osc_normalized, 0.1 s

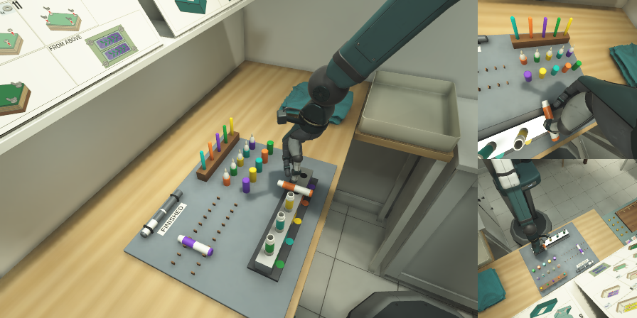R 568 -9 891, -17 48 -86, 57 -67 -49, 19, tips 15 21 124, 15 67 125, 6 44 73. Camera 434 451 1383, 38 -62 -68, -87 -49 -4

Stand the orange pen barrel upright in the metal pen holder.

[0.010, -0.006, -0.013, 0.026, 0.059, -0.142, 0.65, 0.000, 0.000, 0.000, 0.000, 0.000, 0.000, 0.000, 0.000, 0.000]
